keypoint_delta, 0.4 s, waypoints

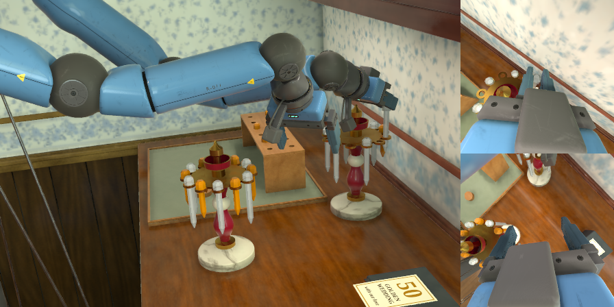R 118 361 963, 22 84 49, 91 0 -41, 94. L 323 361 1181, 67 50 55, 64 0 -77, 19. Base. Camera 637, -3 36 93, 100 8 0

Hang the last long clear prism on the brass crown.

R500500500 L500554500492500509508500490 B500500500
